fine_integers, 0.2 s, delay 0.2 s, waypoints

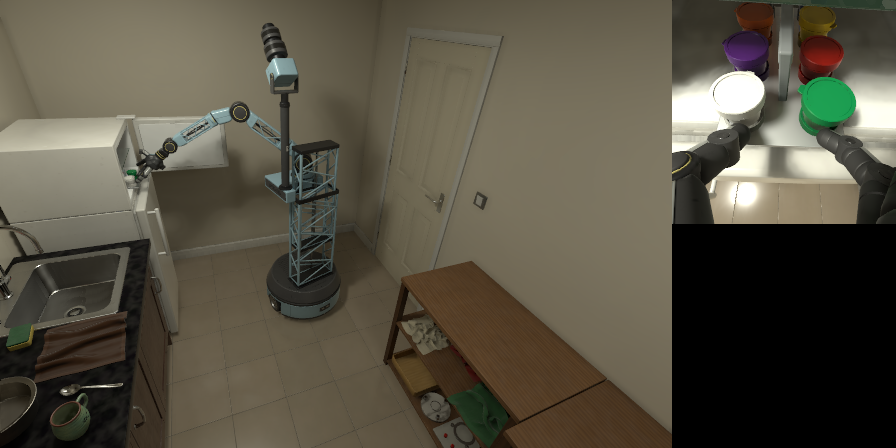R 430 940 360, 21 71 -67, 96 -28 1, 71, tips 0 -48 176, 30 124 157, 0 46 178, -30 125 157. Base. Camera -1734 1167 1261, 65 -55 -53, -61 -79 7
43030,94002,35973,-19937,-14998,-8962,7142,0,-4847,17569,3034,12430,15722,0,4625,17781,-3034,12472,15702,0,0,0

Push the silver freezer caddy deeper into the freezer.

44330,97586,35951,-20323,-15208,-8464,7060,0,-4813,17583,3034,12423,15717,0,4543,17916,-3034,12472,15718,58,0,12
